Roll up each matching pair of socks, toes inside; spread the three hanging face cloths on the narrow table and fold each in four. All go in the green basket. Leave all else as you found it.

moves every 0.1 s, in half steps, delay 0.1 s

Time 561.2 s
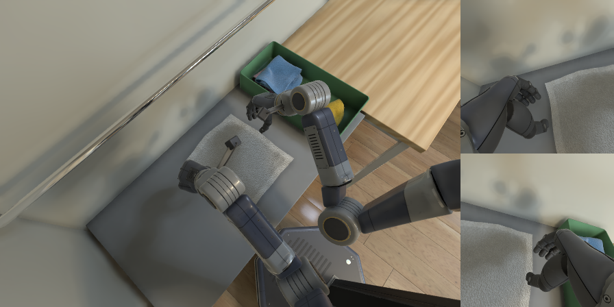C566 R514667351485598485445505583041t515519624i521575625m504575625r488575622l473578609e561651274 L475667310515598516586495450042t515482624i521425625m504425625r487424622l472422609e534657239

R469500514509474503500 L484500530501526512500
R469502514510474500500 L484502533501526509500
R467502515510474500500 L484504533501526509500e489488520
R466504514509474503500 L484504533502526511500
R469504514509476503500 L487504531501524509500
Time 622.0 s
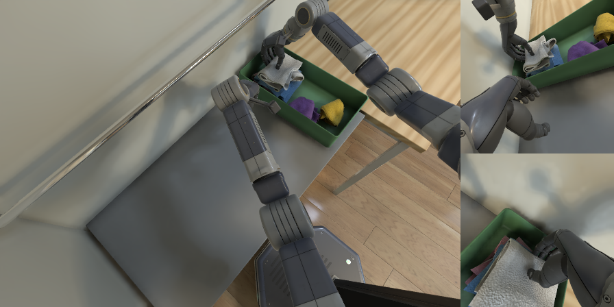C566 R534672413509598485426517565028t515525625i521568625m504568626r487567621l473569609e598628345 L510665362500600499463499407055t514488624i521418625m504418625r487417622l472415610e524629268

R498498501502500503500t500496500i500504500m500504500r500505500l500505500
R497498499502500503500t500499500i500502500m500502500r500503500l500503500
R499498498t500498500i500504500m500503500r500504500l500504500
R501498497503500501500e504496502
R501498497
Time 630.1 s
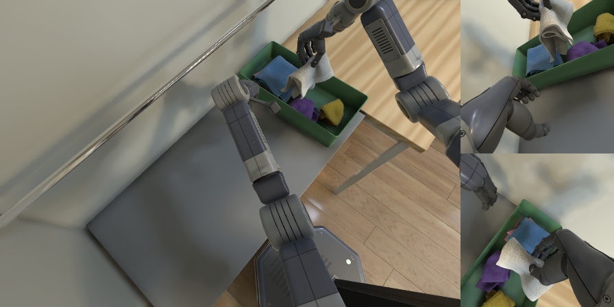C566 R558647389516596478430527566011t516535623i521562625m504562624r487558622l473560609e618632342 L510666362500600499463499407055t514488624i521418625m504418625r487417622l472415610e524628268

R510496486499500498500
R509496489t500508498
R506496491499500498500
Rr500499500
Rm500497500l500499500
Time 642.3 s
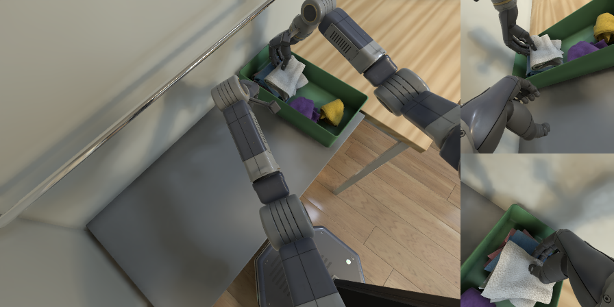C566 R540668406515596478430526566009t516536624i521561626m503560625r488554622l473556609e603628345 L510665362500600499463499407055t514488624i521418625m504418625r487417622l472415610e524628268

R501510497498500497500
R501508497
R499504496
hold
hold
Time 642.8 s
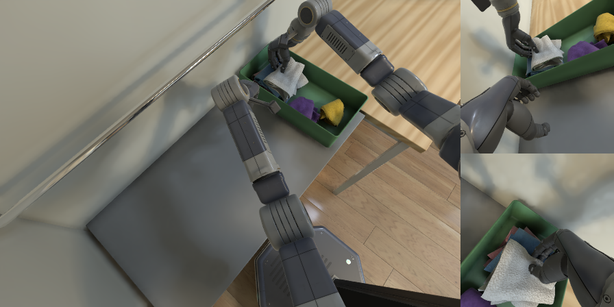C566 R540671406517596477430528566009t516536624i521560626m503559625r488554622l473556609e602628345 L510665362500600499463499407055t514488624i521418625m504418625r487417622l472415610e524628268

R501498497499500498500
hold
R501498497
hold
hold
R501500497501500502500
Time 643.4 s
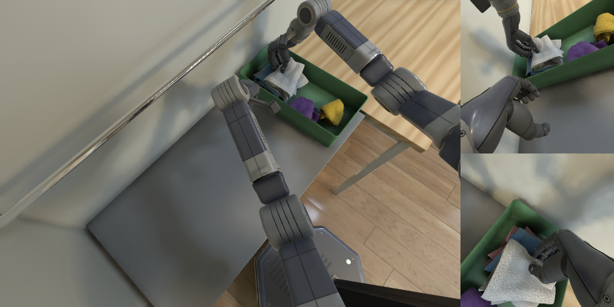C566 R540671406518596476430529566009t516536624i521560626m503559625r488554622l473556609e601628346 L510666362500600499463499407055t514488624i521418625m504418625r487417622l472415610e524628268

R497500499
R496502501504500502500
R494502502
R495502503505500504500
R497500502506500505500
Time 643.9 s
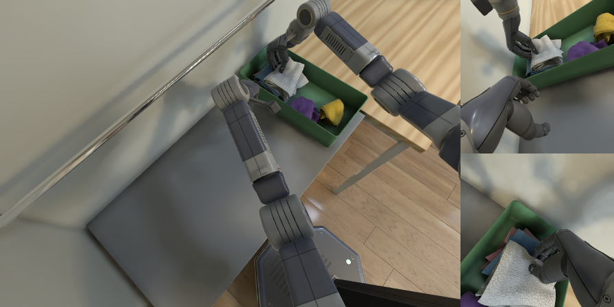C566 R538672408515597479430526566009t516536624i521560626m503559625r488554622l473556609e601629345 L510665362500600499463499407055t514488624i521418625m504418625r487417622l472415610e524628268

R498498501505500507500t500509497i500494498m501497499r500500499l500501500
R497498499505500507500t499501499i500498499m501500499r500505500l500505500
R497498499506500505500t499497500i500501500m500502500r500507500l499508500
R499498498506500505500t499495500i499502499m500503499r500508500l500508500
R499498498506500505500t499495500i499504500m500504500r500506500l500507500
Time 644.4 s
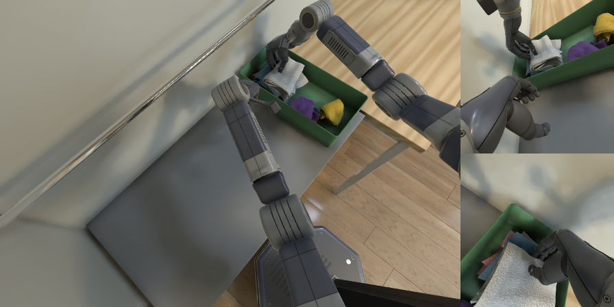C566 R538672408510598484428518567015t516532624i521562626m504562625r487561622l472563609e603631344 L510665362500600499463499407055t514488624i521418625m504418625r487417622l472415610e524628268

R499496498506500505500t499495500m500504500r500504500
R497496499507500507500t499494500i500504500m500505500r500505500l500505500
R497496499507500507500i500503500l500504500
R499496498506500505500t500496500i500505500m500504500r500505500l500505500
R499496498506500505500r500504500l500504500
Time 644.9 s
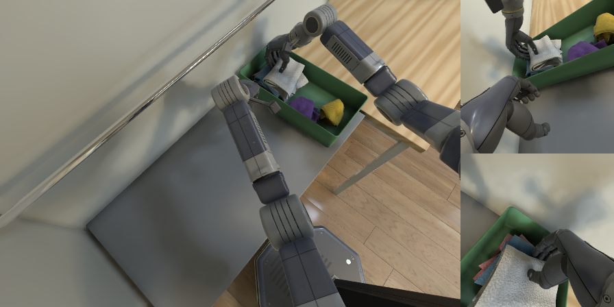C566 R537671409503599490427509568030t515524624i521569626m504569625r487569622l473571610e606635342 L510665362500600499463499407055t514488624i521418625m504418625r487417622l472415610e524628268

R499496498507500507500t500496500i500505500m500504500r500505500l500505500
R499494498507500507500
R499488498508500509500t500495500i500505500m500505500r500505500l500505500
R501482497511500512500i500503500m500503500r500503500l500503500
R502470496513500513500t500495500i500505500m500505500r500505500l500505500
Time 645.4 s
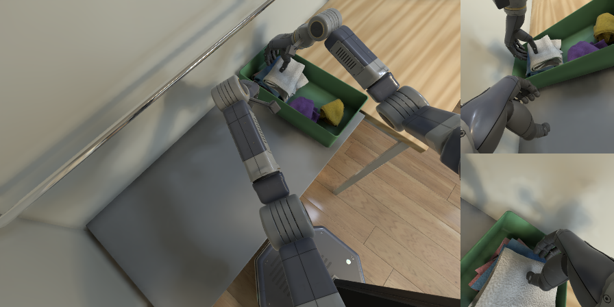C566 R536669410495600498427498569040t515519624i521575626m504574625r487575622l473577610e609639338 L510666362500600499463499407055t514488624i521418625m504418625r487417622l472415610e524628268

R503464493513502513500i500503500m500503500r500503500l500503500
R504460492508506509500t500496500i500504500m500504500r500504500l500504500
R509462489503510505500m500503500e513500498
R518460483501514502500t501497500i500503500m500503500r500503500l500503500
R523458477501514502500t501497500i500503500m500503500r500503500l500503500
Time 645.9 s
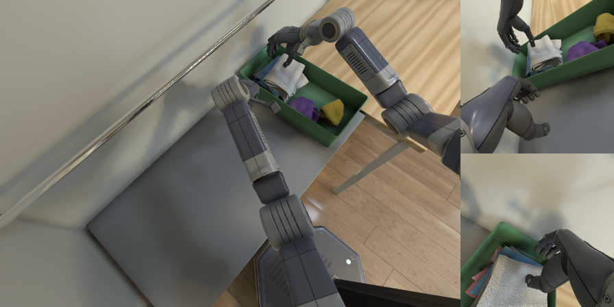C566 R539658407488599506434488574051t515514624i521580626m504580625r487580622l473583610e613641336 L510666362500600499463499407055t514488624i521418625m504418625r487417622l472415610e524628268

R527460472501514502500
R529462471500516500500t500498500i500502500m500502500r500502500
R530464470499520498500
R531464471499522498500t500498500i500501500m500501500r500501500l500501500
R535468469496524498500r500501500
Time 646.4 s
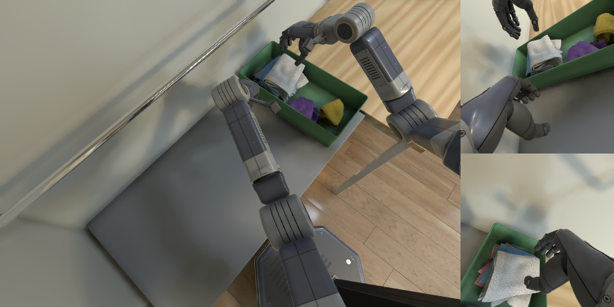C566 R547649401489599508447488584056t515512624i521582626m504582625r487583622l473585610e617644333 L510666362500600499463499407055t514488624i521418625m504418625r487417622l472415610e524628268

R538470467496524498500i500501500m500501500r500502500
R541470465496526498500t500499500m500501500r500501500l500501500
R543470463496526498500t500499500i500502500m500502500r500501500e512498499
R540474466496522498500m500501500e513498501
R536478468497520499500e509500499
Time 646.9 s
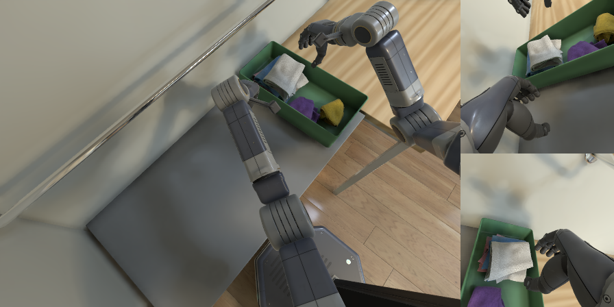C566 R558641392492599507468491594059t515510624i521584626m504584625r487584622l473587610e619645331 L510666362500600499463499407055t514488624i521418625m504418625r487417622l472415610e524628268

R529484475499516498500
R519490482499510498500
R509494489
hold
R501498497
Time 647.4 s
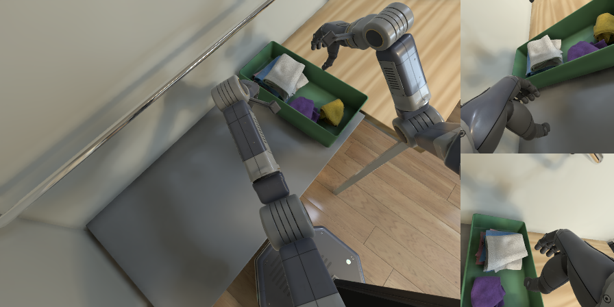C566 R563639389493600506476492597059t515510624i521584626m504584625r487584622l473587610e620645331 L510665362500600499463499407055t514488624i521418625m504418625r487417622l472415610e524628268

hold
Rt500498500i500501500m500501500r500502500l500501500 L501498494t501501500i500499500m500499500r500499500l500499500
R501498494 L498496487503496501500
R500496493t500497500i500503500m500503500r500503500l500503500 L494492477503492501500t500503500i500497500m500497500r500497500l500498500
R502492492i500502500 L488488465502490499500
R500490490503498501500t500496500i500504500m500504500r500504500l500503499 L484484452502486499500t500504500i500497500m500497500r500497500l501497499
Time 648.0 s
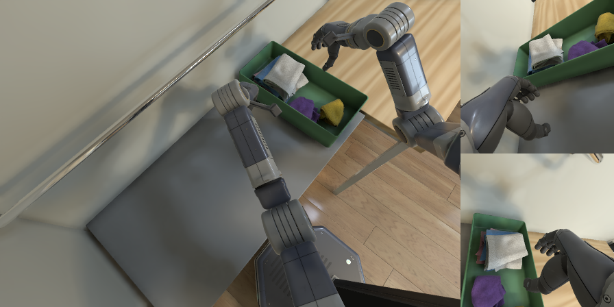C566 R563638388493600506476492597064t515507624i521587626m504586625r487587622l473589609e620645331 L509664358500600501468501405060t515491624i521415625m504415625r487415622l472413610e526634265

R501490487 L482482442503482501500t500504500i500497500m500497500r500497500l501497499
R503490486503498501500t500496500i500504500m500504500r500504500l499504499 L480480436503480501500i500497500m500497500r500497500l500497499
R503490486503496501500t500497500m500503500l499504499 L479480434504480499500t500504500i500496500m500496500r500496500l500498500
R503492486503496501500t500496500i500504500m500504500r500504500l500504498 L478480435504480499500l500498500
R503490486503498501500t500496500m500504500l500504499 L478480435503478501500t500505500i500495500m500495500r500495500l500496499
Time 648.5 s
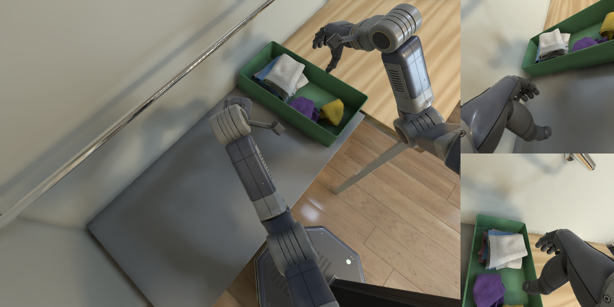C566 R564636385492599509474489596074t515502624i521592626m504591625r487592622l472592608e621646330 L503659341499600505486505401070t515496624i521410625m504410625r487410622l472409608e529647254

R501490487503498501500t500496500i500504500m500504500r500504500l500504498 L479480437503478501500t500503500i500497500m500497500r500497500l500497499
R501490487504498502500t500496500i500504500m500504500r500504500l499505498 L480480436503480501500t500505500i500495500m500495500r500495500l500495498e514522474
R503490486503498501500t500496500i500504500m500504500r500504500l500504498 L479480434502480499500i500497500l500497499
R503490486503498501500t500496500i500503500m500504500r500504500l500503499 L479480434502480499500t500506500i500495500m500495500r500495500l500496498
R501490487503496501500t500496500i500504500m500504500r500504500l500503499 L478480435503478501500t500503500i500497500
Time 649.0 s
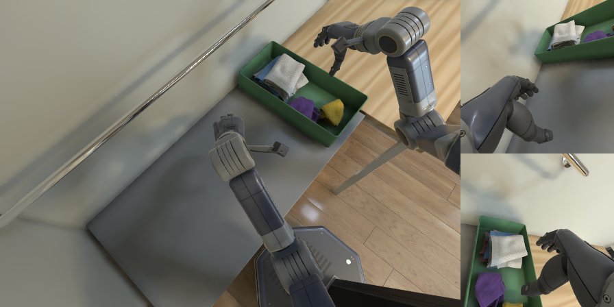C566 R564634382491599512472486595088t515495624i521598626m504598625r487599622l473597606e622646329 L497653322497600508509509401085t515503624i521403626m504403625r487403622l472403606e532654246

R501490487503496501500t500497500m500504500r500504500 L479480437504478499500t500505500i500495500m500495500r500495500l500496498
R503488486503498501500t500496500i500504500m500504500r500504500l500504498 L480480436504480499500
R503490486503498501500i500503499m501504500r500503500 L478478435503480501500t500505499i500495499m500495500r500495500l500496498
R504490488503498501500t500497499i500503499m501504500r500504500l500503498 L479480437503480501500
R502492489503498501500t500498499i500503499 L482482442503482501500t500504499i500496499m500496500r500496500l500497498
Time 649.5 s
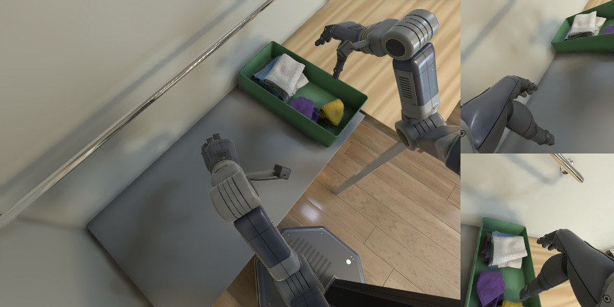C566 R565631379490599514470484594096t515491624i521601626m504604625r487604622l472602603e622646329 L492648306496599512527512404096t515509624i521397625m504398625r487397622l472398604e533658238

R502492489503498501500t500497499i500505499m500502500r501503499l500502499 L483484451502484499500t500502500i500499500l500499499
R500494490l499503498 L487488463502488499500t500503500i500498500m500497500r500497500l500498499
R500494493 L492492474500492500500l500499500
Rm500501500 L497496485500496500500
R501498497501500502500 Ll500499500
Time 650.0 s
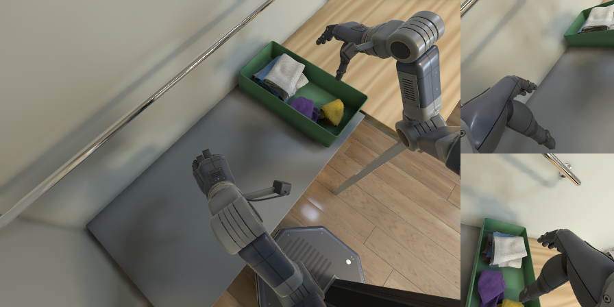C566 R565630378490598515469483593096t515488623i521606624m504606626r488607621l473601604e622646329 L489645297495599513537514408096t515513623i521396625m504394625r487393622l472396603e532659236

hold
L501498497
hold
hold
hold
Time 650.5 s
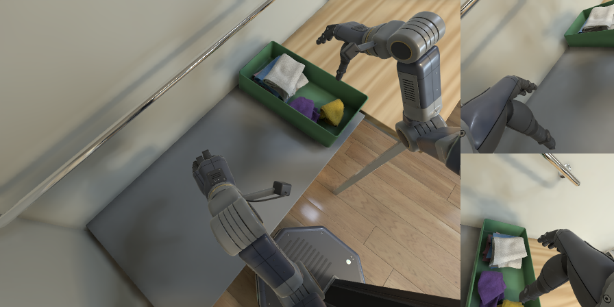C566 R565630378489598515469482593096t515488623i521606624m504606626r488607621l473601604e622647328 L489645297495599513537514408096t515513623i521396625m504394625r487393622l472397603e532659236

hold
hold
hold
hold
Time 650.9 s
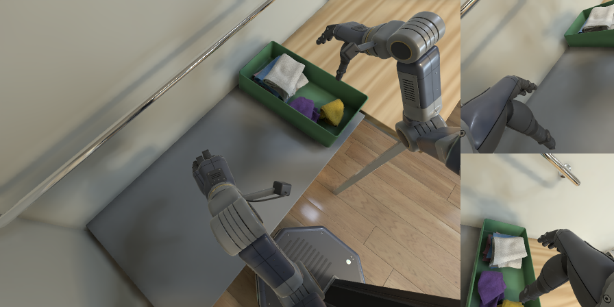C566 R565630378489598515469482593096t515488623i521606624m504606626r488607621l473601604e622647328 L489645298495599513536514408096t515513623i521396625m504394625r487393622l472397603e532659236

hold
hold
hold
hold
hold
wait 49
done
